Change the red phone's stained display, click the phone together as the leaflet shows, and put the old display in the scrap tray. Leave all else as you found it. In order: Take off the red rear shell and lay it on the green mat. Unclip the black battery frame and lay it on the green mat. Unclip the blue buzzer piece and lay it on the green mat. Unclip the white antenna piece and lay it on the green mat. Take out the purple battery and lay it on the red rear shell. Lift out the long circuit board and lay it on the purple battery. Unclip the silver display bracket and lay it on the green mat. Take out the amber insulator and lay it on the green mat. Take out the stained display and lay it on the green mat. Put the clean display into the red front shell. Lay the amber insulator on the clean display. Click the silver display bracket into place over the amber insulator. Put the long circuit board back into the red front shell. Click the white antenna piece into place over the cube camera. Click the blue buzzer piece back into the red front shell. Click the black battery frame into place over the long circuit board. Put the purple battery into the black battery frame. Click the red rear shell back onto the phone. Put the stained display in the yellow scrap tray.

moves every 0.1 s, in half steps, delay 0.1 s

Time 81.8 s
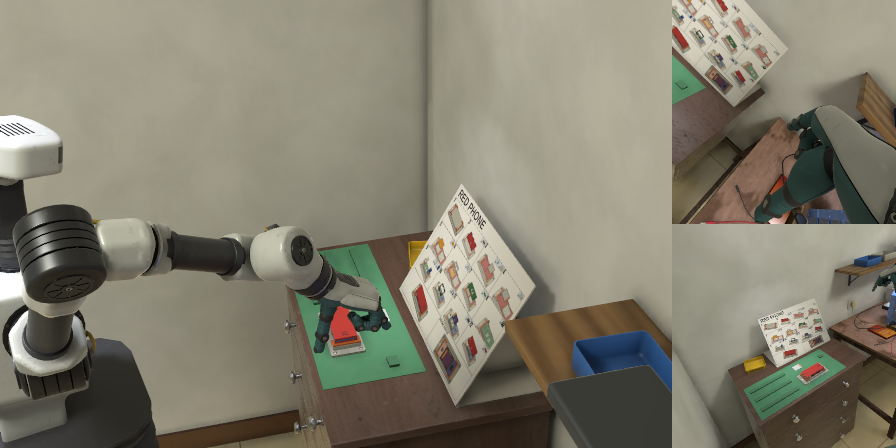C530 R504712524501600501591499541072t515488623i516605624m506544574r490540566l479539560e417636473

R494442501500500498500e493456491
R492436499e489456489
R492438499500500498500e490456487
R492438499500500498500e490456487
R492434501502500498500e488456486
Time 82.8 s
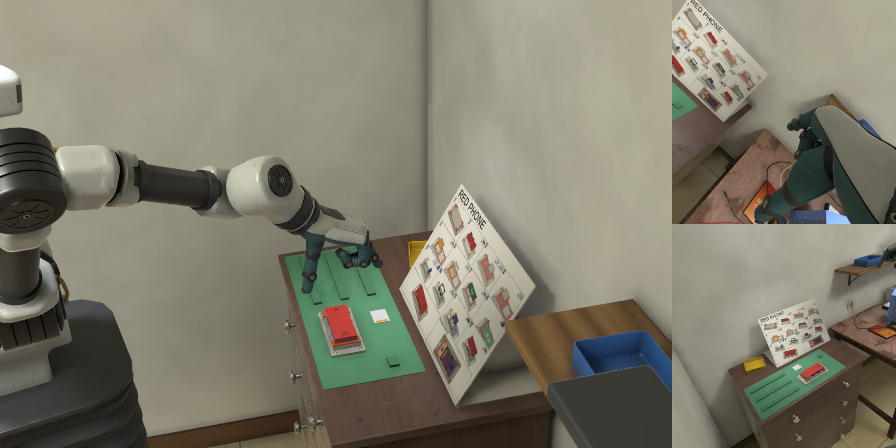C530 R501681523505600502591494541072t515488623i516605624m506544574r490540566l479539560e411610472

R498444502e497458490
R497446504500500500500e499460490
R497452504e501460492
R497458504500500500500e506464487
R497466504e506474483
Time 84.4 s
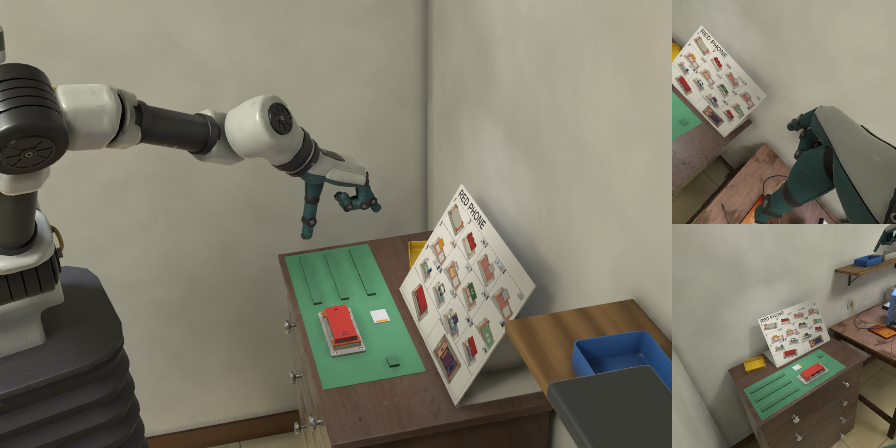C530 R503663535506600504587493548072t515488623i516605624m506544574r490540566l479539560e418591477

B516513564
B515512561
B513510552
B509507539
R495494495 B505504522
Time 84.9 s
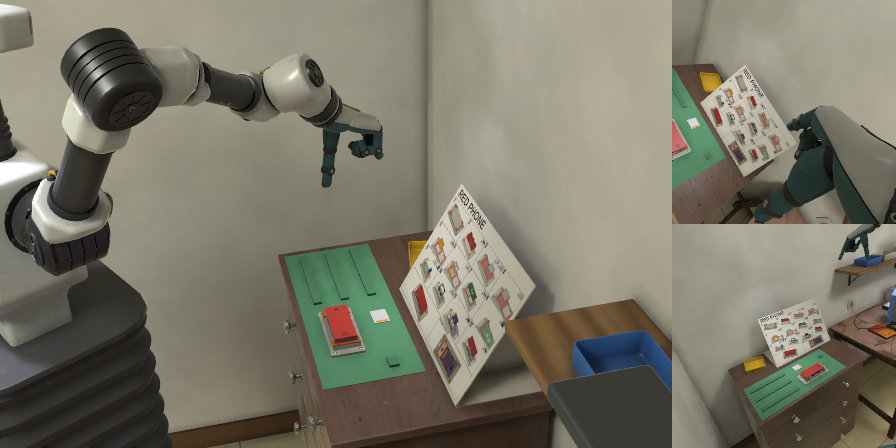C530 R507664578504600504575494566072t515488623i516605624m506544574r490540566l479539560e436592500

B503502511
B505501516
B510502532
B514505548
B518506558
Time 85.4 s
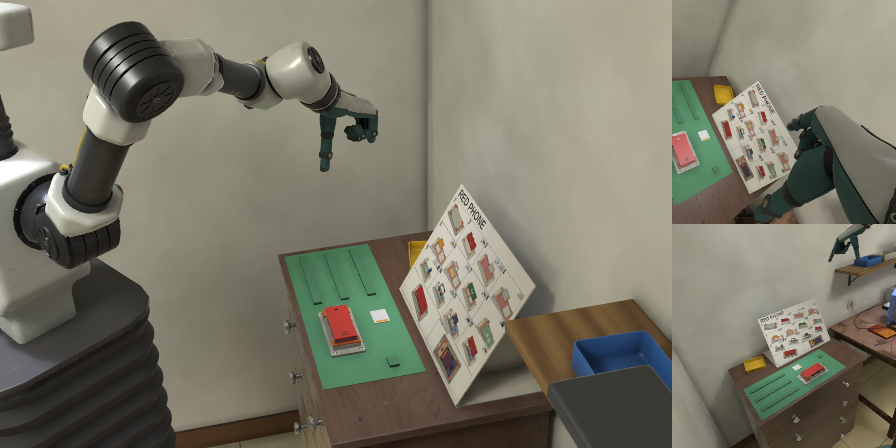C530 R505663591504600506568493573072t515488623i516605624m506544574r490540566l479539560e443592510

B520507565
B519507564
B517506557
B514504546
B509503531
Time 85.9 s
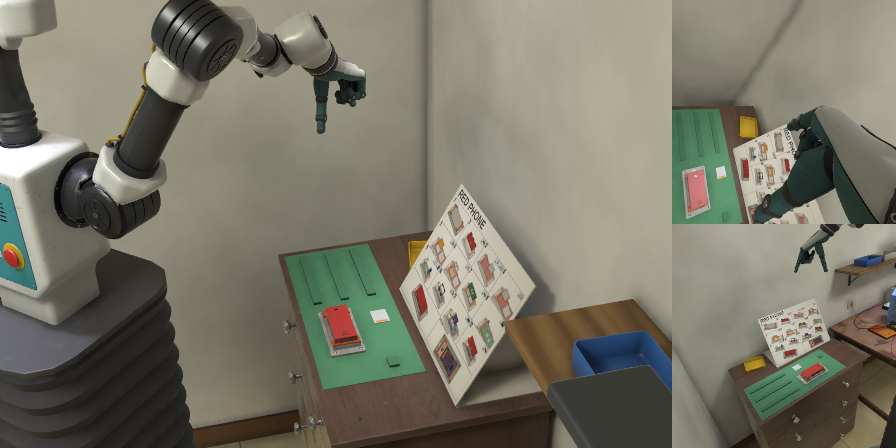C530 R500664635503600505550494586072t515488623i516605624m506544574r490540566l479539560e456591538

B504501515
B503500511
B507500523
B512500539
B516499552
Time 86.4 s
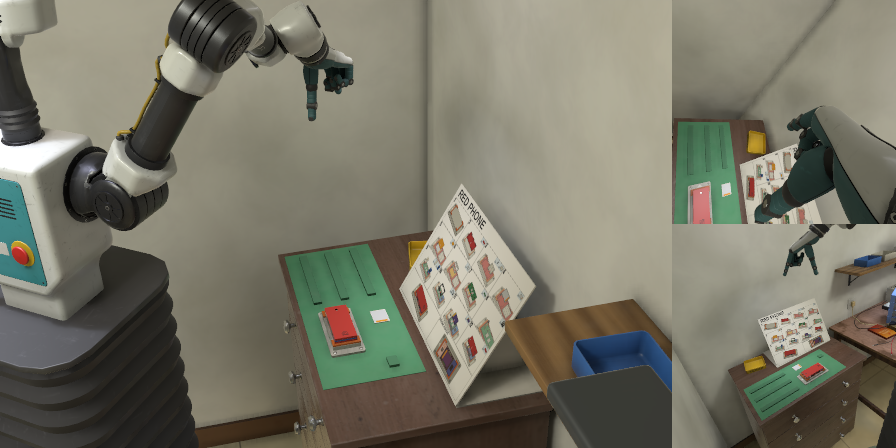C530 R494663647502600507542493590072t515488623i516605624m506544574r490540566l479539560e461592549

B520500562
B521500566
B519500563
B516500554
B513500542
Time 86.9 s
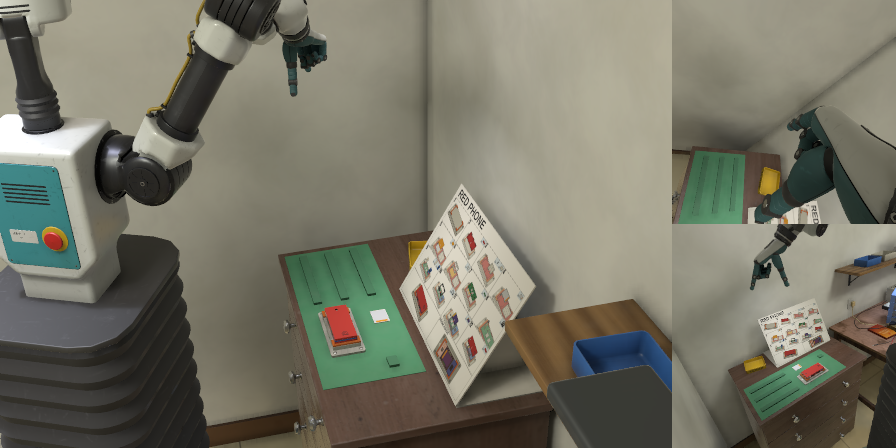C530 R480664683501600506521494598072t515488623i516605624m506544574r490540566l479539560e468591578

B507500524
hold
hold
hold
hold
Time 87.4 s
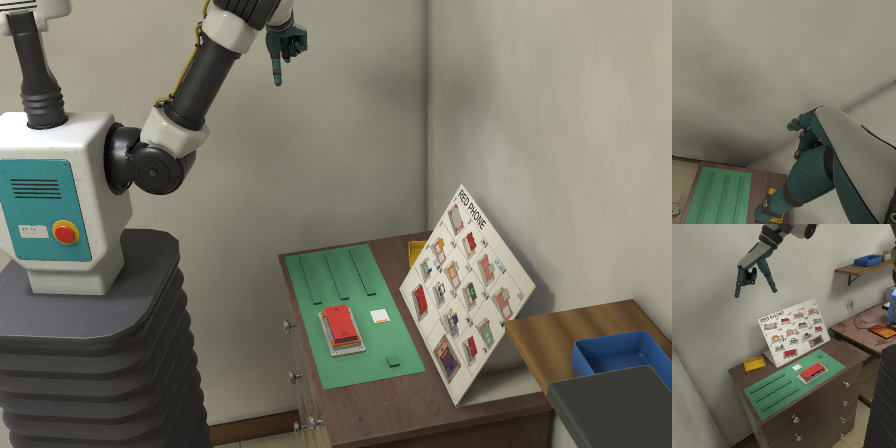C530 R471663694500600507513493599072t515488623i516605624m506544574r490540566l479539560e469592589

hold
hold
hold
hold
hold
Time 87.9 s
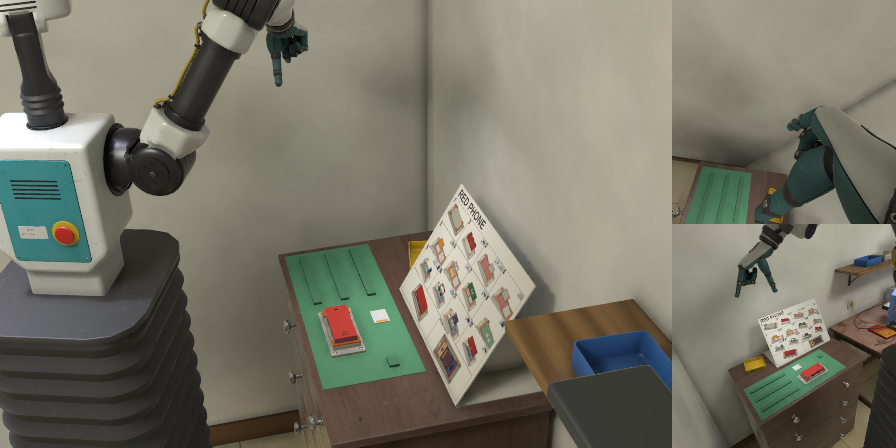C530 R472664694500600507513493599072t515488623i516605624m506544574r490540566l479539560e469592589

hold
R498498500
R500500500
R502506500498502502500
R506512501497504504500
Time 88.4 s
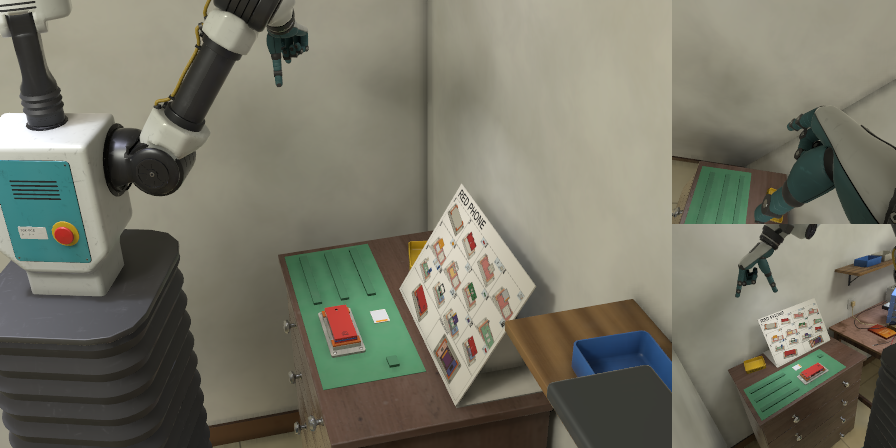C530 R472664694500600507513493599072t515488623i516605624m506544574r490540566l479539560e470592589

R510518499497504504500
R512524498496506503500
R516528498495508505500
R518534498495508505500
R521540497495510507500
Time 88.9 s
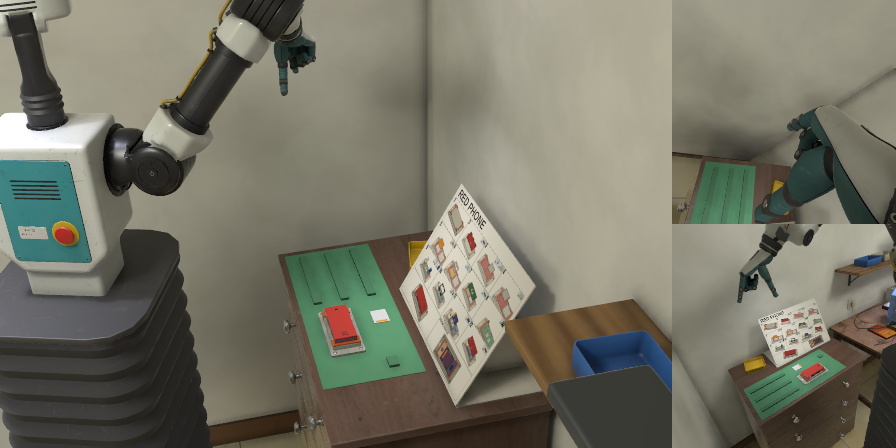C530 R475670693497600503518497598072t515488623i516605624m506544574r490540566l479539560e477597590

R525546495493512507500
R527550495493514507500
R527554493493514507500
R529560492495516507500
R532566490495520507500
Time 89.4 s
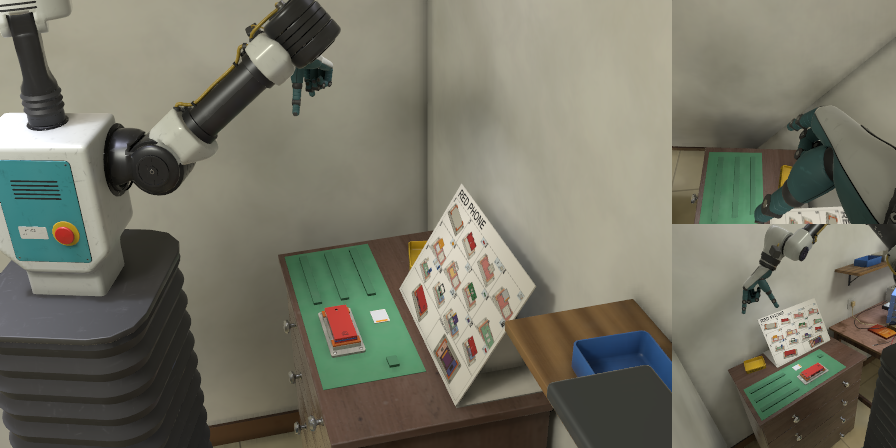C530 R482683692489599498529505596072t515488623i516605624m506544574r490540566l479539560e489610591

R532572488495522507500
R530572486495522505500
R530578484495524505500
R529580482497528506500
R527584477497530506500
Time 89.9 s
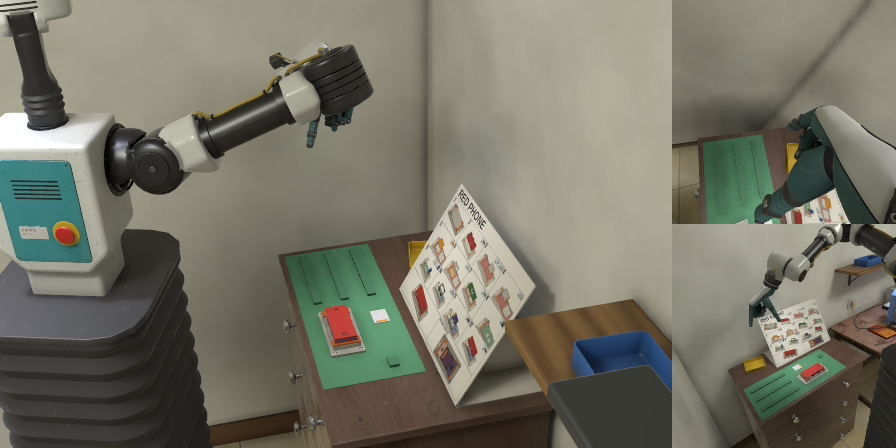C530 R491701689483598497544511589072t515488623i516605624m506544574r490540566l479539560e502633589

R525582475497532506500
R524584471497534506500
R522586469499534504500
R521586464500534502500
R518586458498532500500
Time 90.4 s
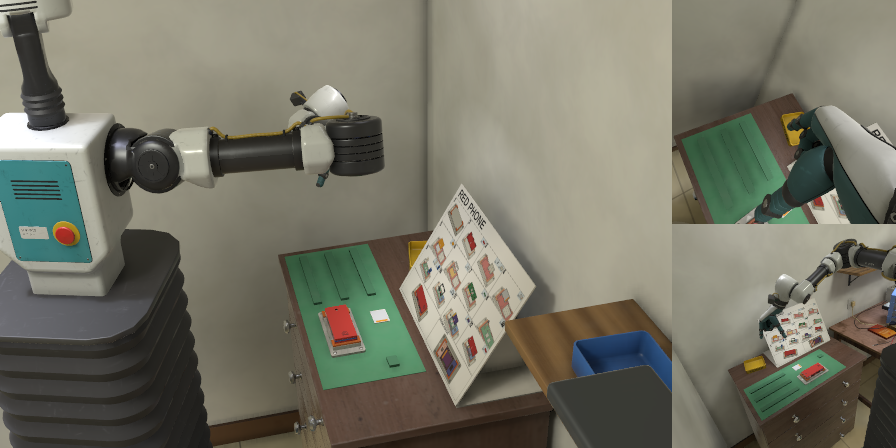C530 R498724682476597501567516572072t515488623i516605624m506544574r490540566l479539560e507661583

R516582454497530496500
R515580449497526492500
R513578445495524489500e475572460
R510572441495522489500e469580460
R506566440496520487500e464572455
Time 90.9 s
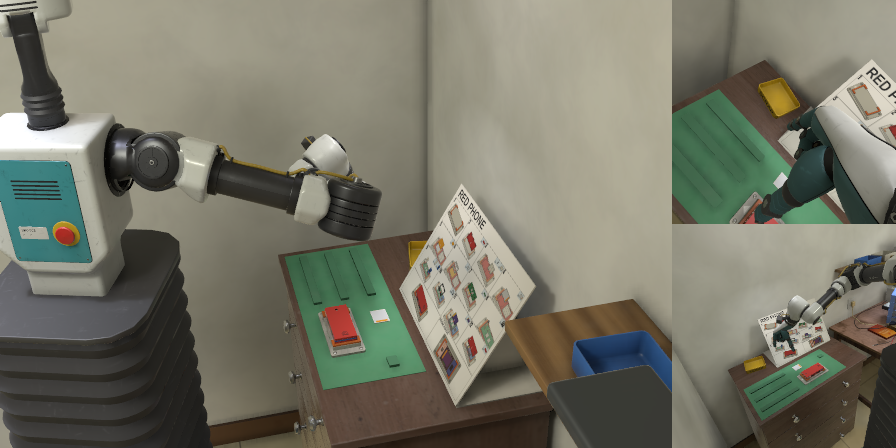C530 R504749669481598505586514549072t515488623i516605624m506544574r490540566l479539560e503685573

R504558438496520487500e463562457
R502552438496520487500e461556459
R502544442496518487500e463546461
R499540445495516489500
R496532451495514491500
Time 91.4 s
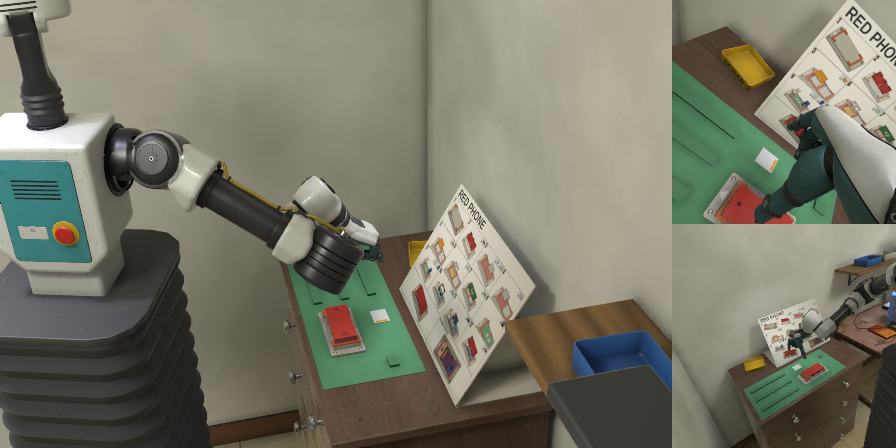C530 R506764652493600504595506531072t515488623i516605624m506544574r490540566l479539560e492702562

R496526455495514491500
R495520463497512492500
R496514469497510494500
R497510477497508496500
R496506485
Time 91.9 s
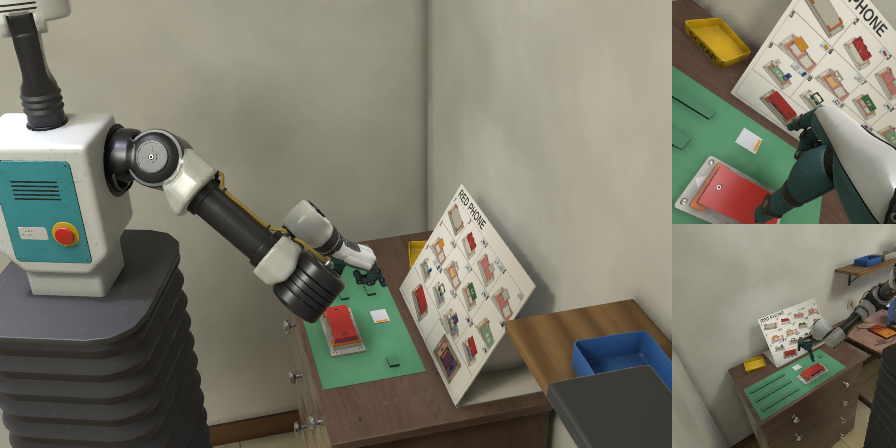C530 R506771641500600502598500521072t515488623i516605624m506544574r490540566l479539560e485709555

R497502494498502498500
hold
hold
hold
hold
R497498504
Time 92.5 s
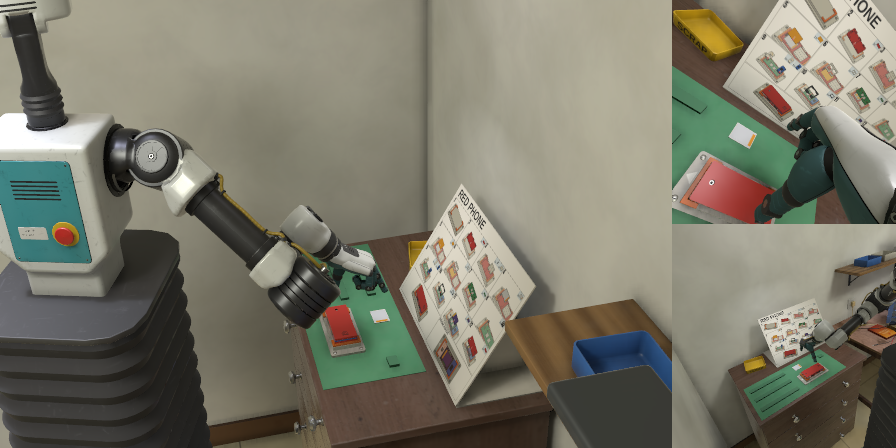C530 R506772638502600500598498518072t515488623i516605624m506544574r490540566l479539560e483710553

R495496505
hold
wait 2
Rt500508502i500493502
Rt500512501i500489501
Rt500511501i500488501
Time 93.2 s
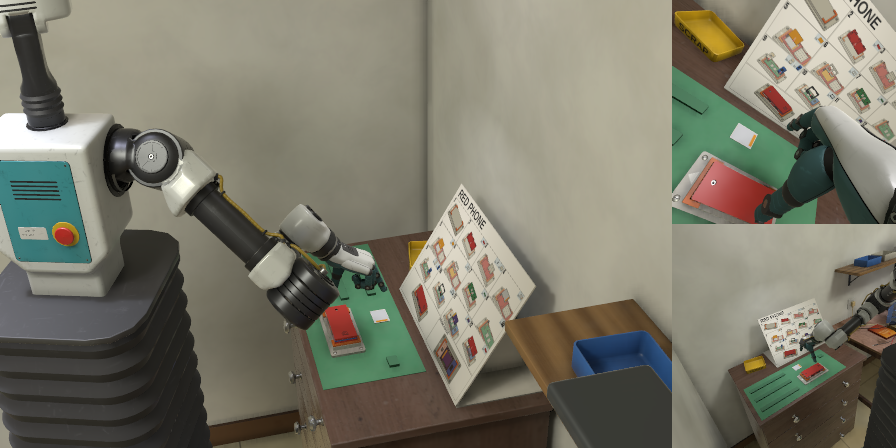C530 R506772638502600500598498518072t515488623i516605624m506544574r490540566l479539560e482711554

Rt500511500i500488500
Rt500511500i500489500
Rt500507500i500493500l500500499
Rt500501500i500499500
Rt500503500i500495500
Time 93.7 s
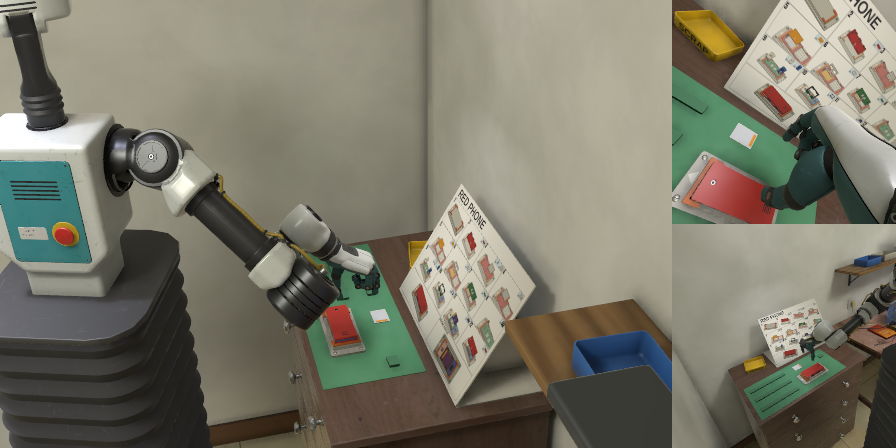C530 R506772638502600500598498518043t515506625i516586625m506544574r490540566l479539560e482711554

Rt501519498i501480498m500500498r500501498l500500499
Rt500501500i500499500m501500500r500501500l500500501
Rt499499500i499504500m500500501r500500501l500500501
Rt499492500i499511500m500500501
hold
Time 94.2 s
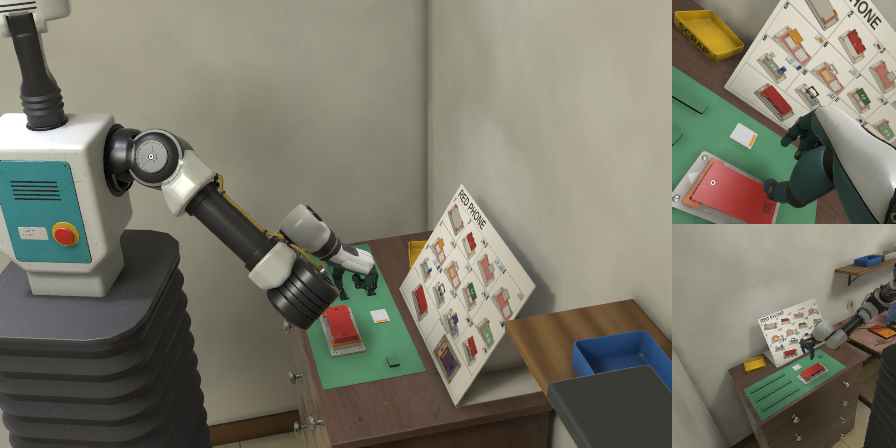C530 R506772638502600500598498518034t515513625i516579625m506544574r490541566l479539560e482711554

hold
R494508503
R488522502
R479542503500498500500
R475554503
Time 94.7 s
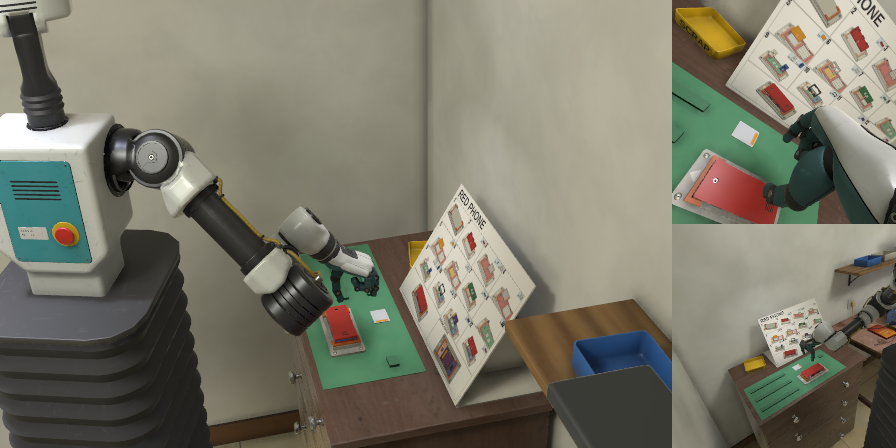C530 R505775638502600500598498518039t515510624i515584625m506544574r490540566l478539560e478716553

R475552503502498500500
R481542504502498500500
R490528503
R496516501
hold
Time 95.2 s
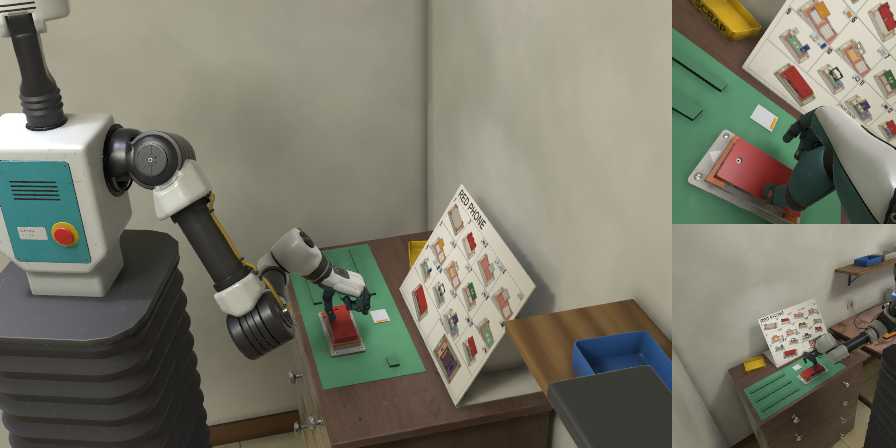C530 R500787639501600501598498520039t515510624i515584625m506544574r490540566l478539560e463728554

R498500502
hold
Rt501500501
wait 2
R486498498
R474496497
R472504496
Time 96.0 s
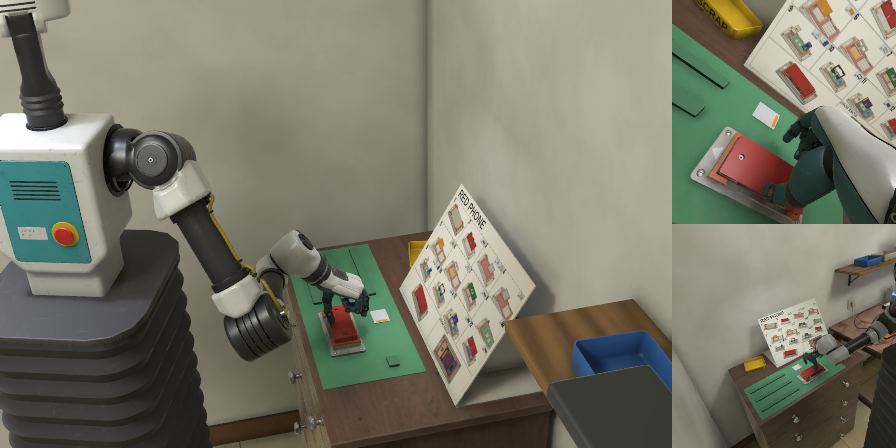C530 R498787638501600501598499520038t515511625i515584625m506544574r490540566l478539560e462728554

R480514497
R490516501
R496508501
R497502504500498500500
hold
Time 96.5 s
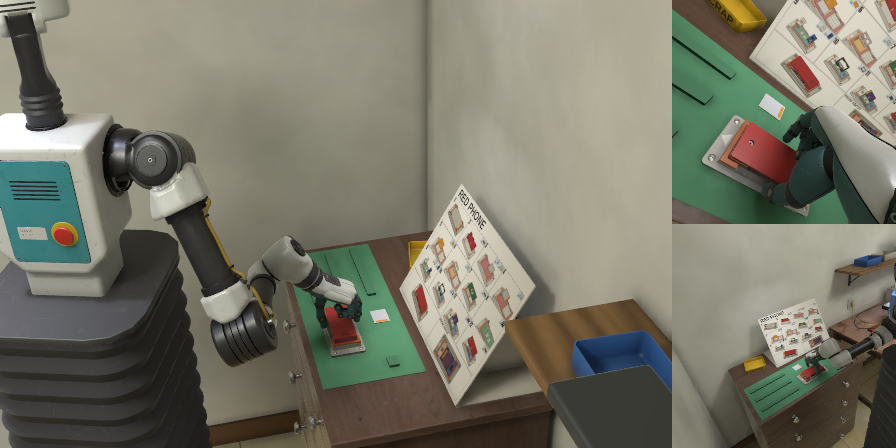C530 R495790638502600501598498520038t515510625i515584625m506544574r490540566l478539560e455731553

hold
Rt500503499i500493500
Rt500510499i500487500
hold
Rt499511500i500501500
Rt500505499i501493499r500500499l500500499
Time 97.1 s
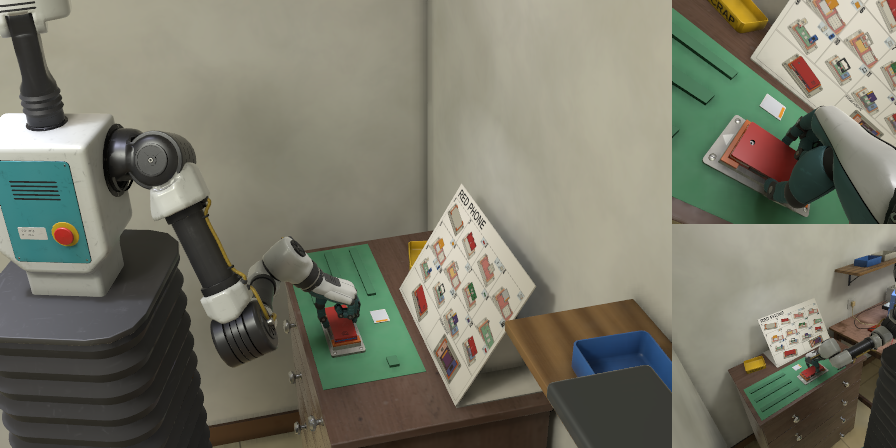C530 R495790638502600501598498521030t515516624i515577625m506544574r490540566l478539560e455731553

Rt502520496i503478495m500500497r500500497l500500498
Rt503533490i505463489l501500497
R500498502t503537488i505461486m500500497r500500497
Rt503538487i504460485m500500497r500500497l501501497
Rt503539487m500500497r500500497
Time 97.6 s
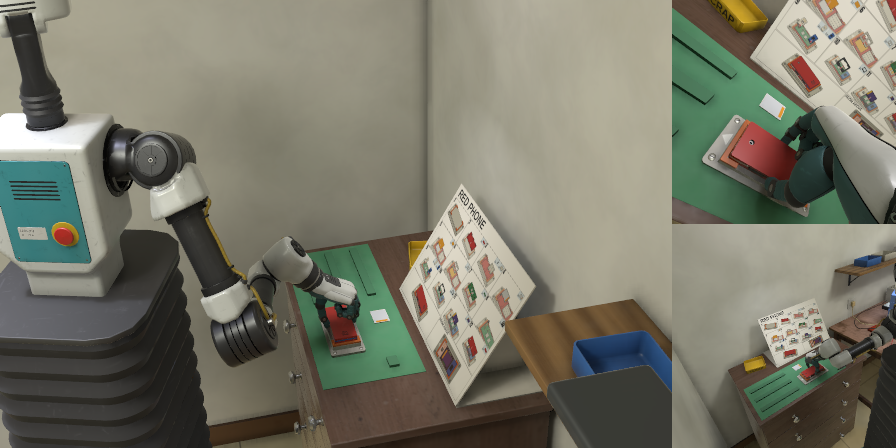C530 R495790638501600501598498520027t516518624i517576625m506544572r490540564l479539557e456731553

Rm500500497r500500497l501500498
Ri500460485m500500497r500500497l500500498
hold
Rt503538487m500500497r500501497l500500498
R497494504
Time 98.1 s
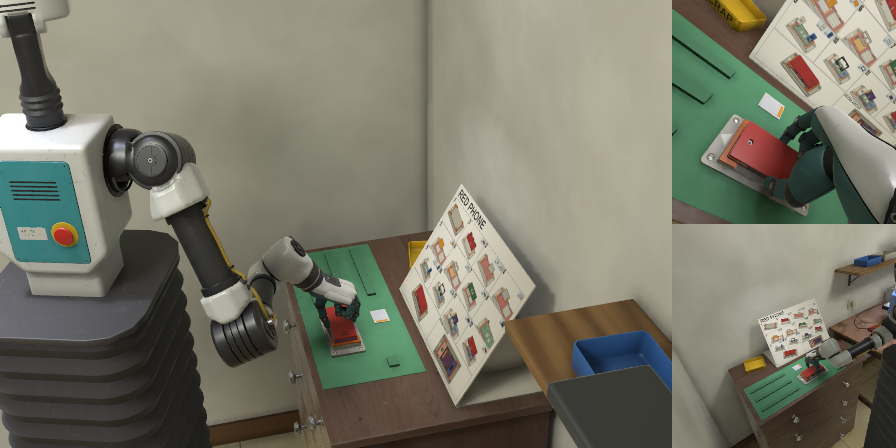C530 R495790637501600501598498520027t516518624i519576625m506544566r490540559l479540553e455731553

R497488504m500500497l500501498
R499484504
R497480504t504538487m500501498r499501499
R497480504
R497480506
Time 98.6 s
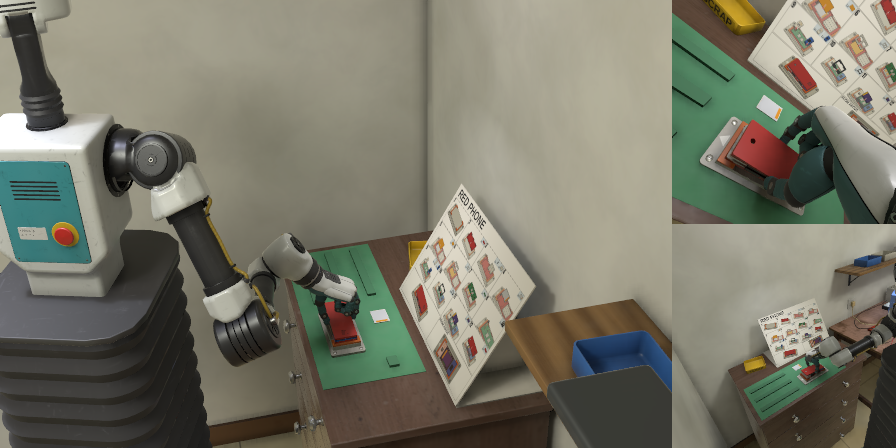C530 R495788637501600501598499520027t517518624i519576625m506544563r490541557l478541551e457730553

Rr500502499l500501499
hold
hold
R508492503t505533490i501466489
R525490497500498498500t505528492i500470491
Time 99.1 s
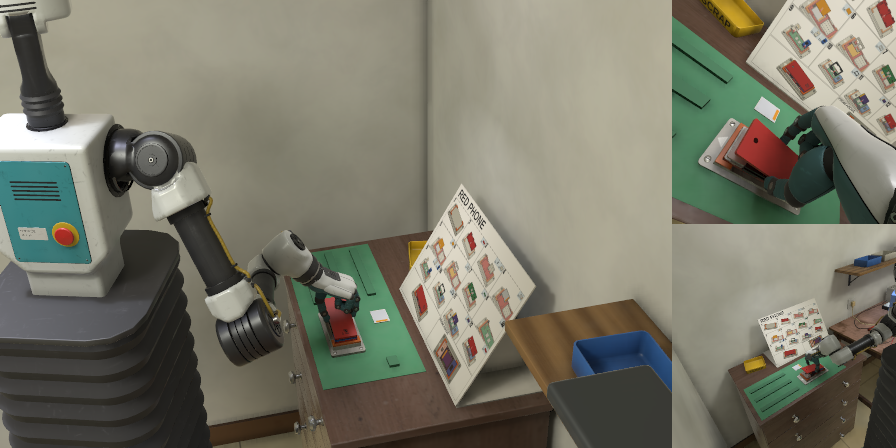C530 R495786637501600501598499520028t517518624i519576625m506545563r490543556l478542550e458729552

R550492488500496498500t504526493i500474493
R573496479500494500500t499524495i501478495
R591500470500494500500t498522495i502479495
R593502470500494500500t497521496i502480496
R569522479t498520496i503481496
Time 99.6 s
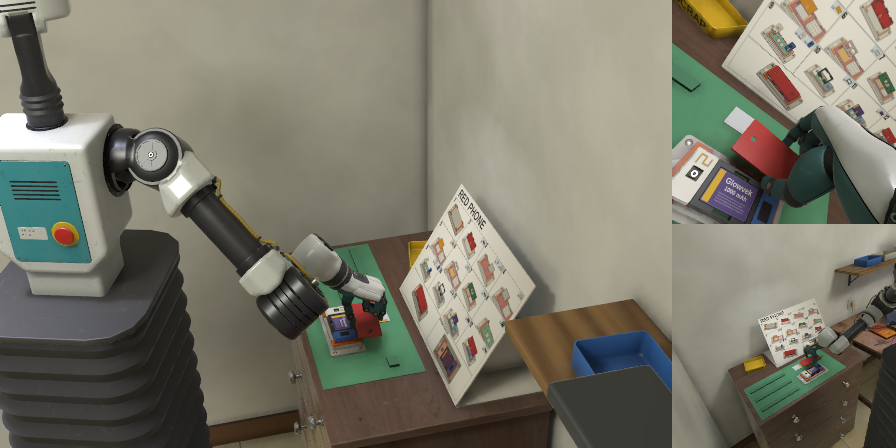C530 R513786632502600501597498524028t520517624i514575625m506545562r490543556l478542550e478713549

R538544489500498500500
R511544495500498498500t499519496
R500530498i503482497
R498516502
Rt499514498i502486498
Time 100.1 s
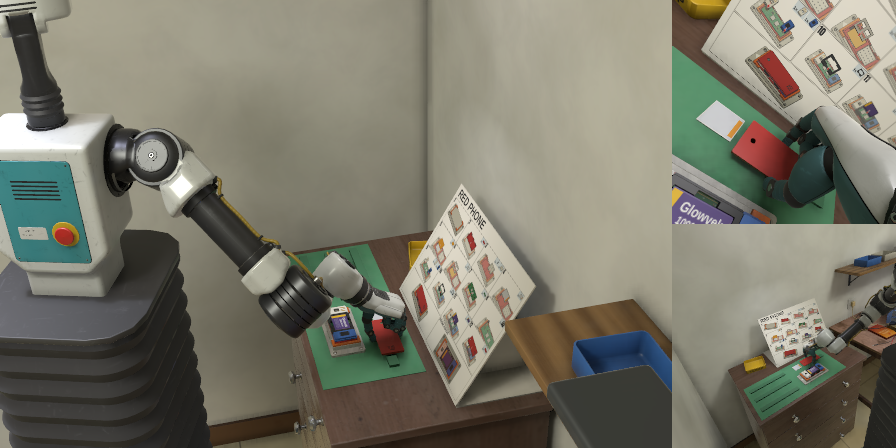C530 R520795629502600501597498526029t517517624i514576625m506545562r490543556l478542550e479713550

Rt500504499i500495499
Rt501498500i499500500
Rt501496500i500503500
Rt501495500i500504500
R498500502t499493500i501506500m500499505r500498504l500498504
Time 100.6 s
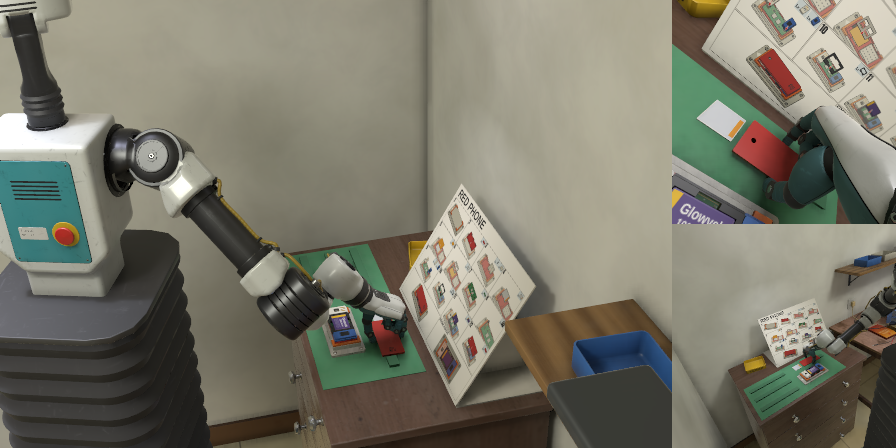C530 R520795629502600501597498526032t517515624i514578625m506545562r490543556l478542550e478714550

Rt498494500m500499506r500499503l500499503
Rt497494500i501502500m500500506r500498507l501498506
Rt497494500m500500506r500499504l501499502
Rt496494500m500500506r500500504l501498503
Rr500500502l501499503
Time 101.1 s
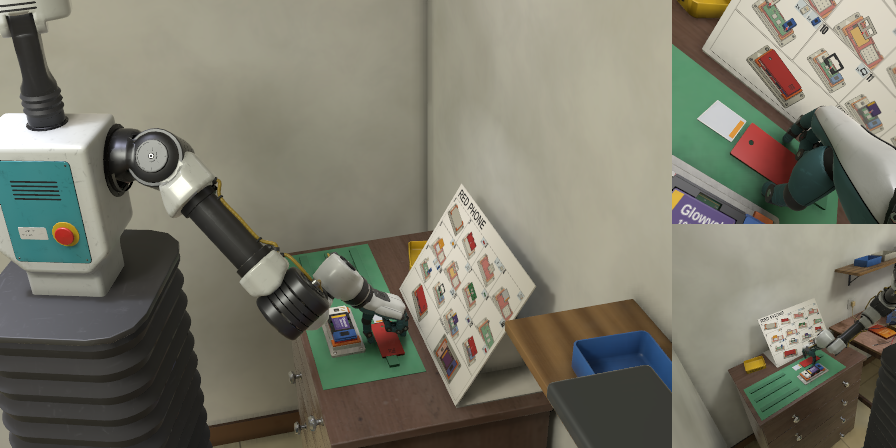C530 R520795629502600501597498526038t517511624i515583625m506544570r490541562l478539556e478714551

Rr500500502
Rr500500502
R498498500r500500502
R496486499t498497501r500499501l500501501
R494472503r500499501
R480456512t501503500
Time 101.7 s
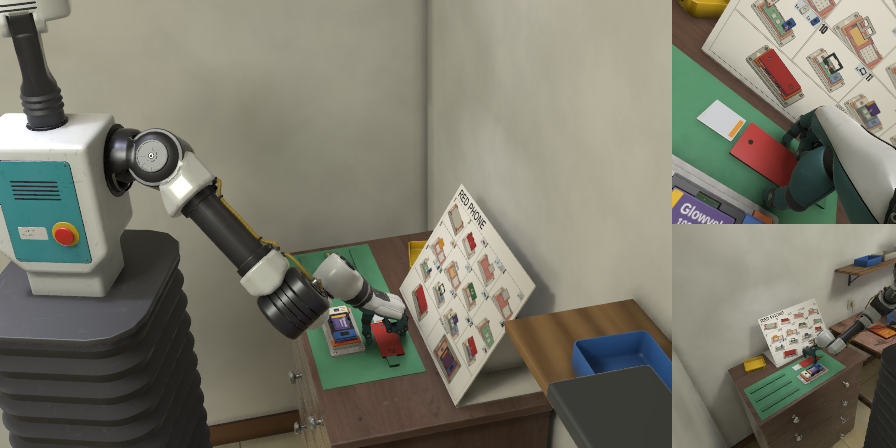C530 R520795629502600501597498526041t514507624i515583625m506544574r490541565l479538559e479713550

R461446521500502500500
R435460536498504500500t502504499
R413482547498506500500
R404494552500506500500
R413498547500506500500
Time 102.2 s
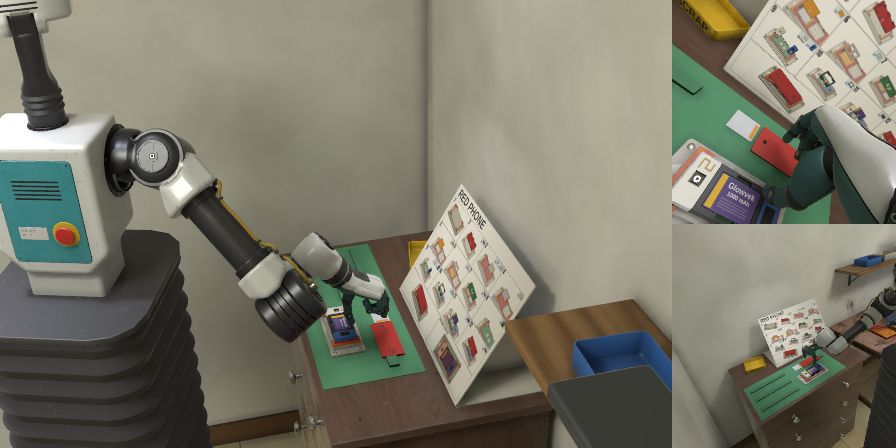C530 R508786635502600501597498523038t515510624i515583625m506544574r490540566l479539560e473718551

R439504532
R467508520
R487506508
hold
hold
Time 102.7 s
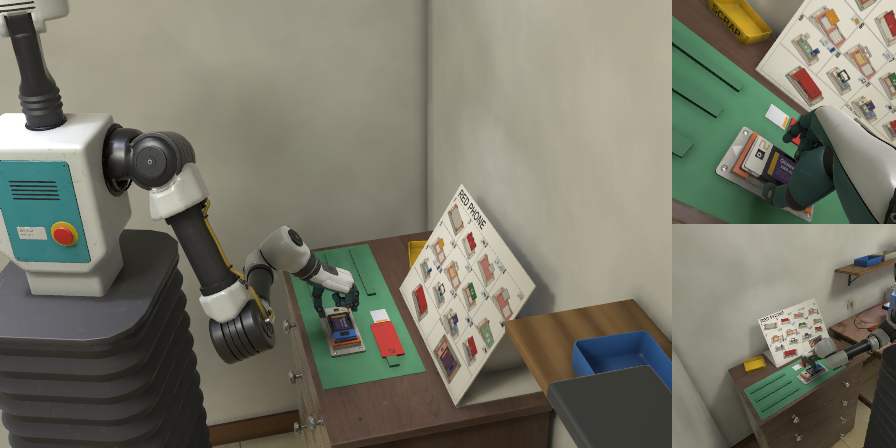C530 R494787643502600501598498521038t515511624i515583625m506544574r490540566l479539560e454734558

hold
hold
hold
R498506502
R500514502
R500518502
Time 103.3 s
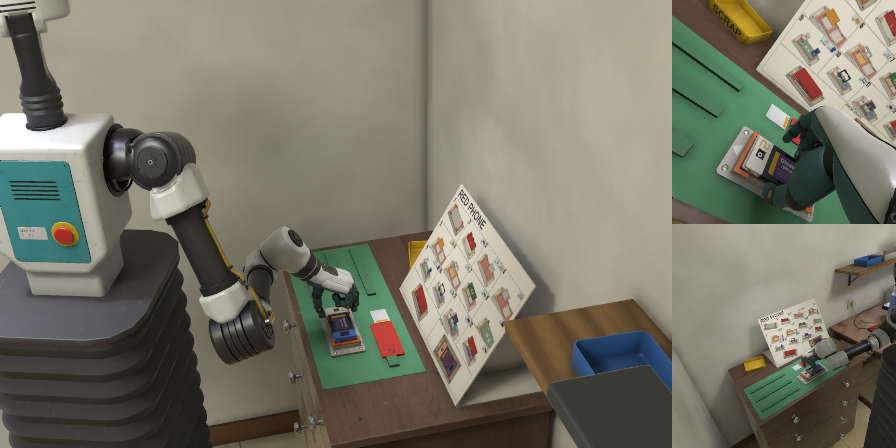C530 R494787643502600501598498521038t515511624i515583625m506544574r490540566l479539560e453734558

R498518500
R498512500
R498506502
hold
hold
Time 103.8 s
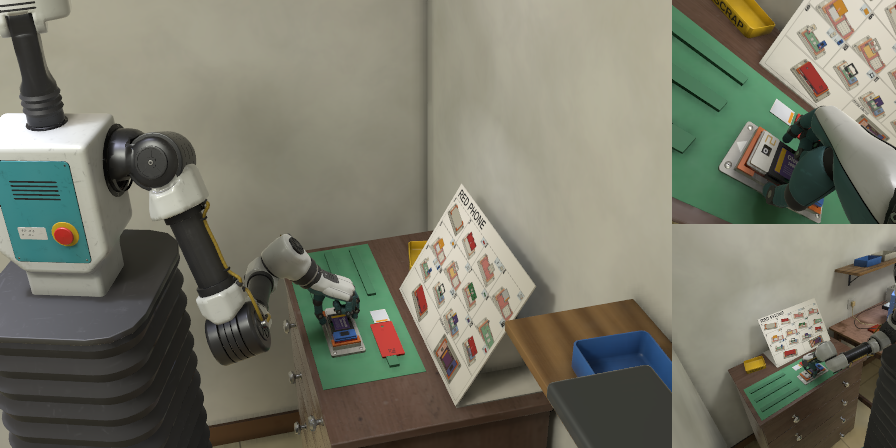C530 R494791643502600501598498521038t515511624i515583625m506544574r490540566l479539560e452735559

Rt500506500i500494500
Rt500512500i500488500
Ri500488500
Rt500502500i500498500
Rt501513498i502485497m500500499r500500499l500500499
Rt502529493i504470491m500500497r500500497l500500497
Rt504541486i506459484
Rm500500497r500500497
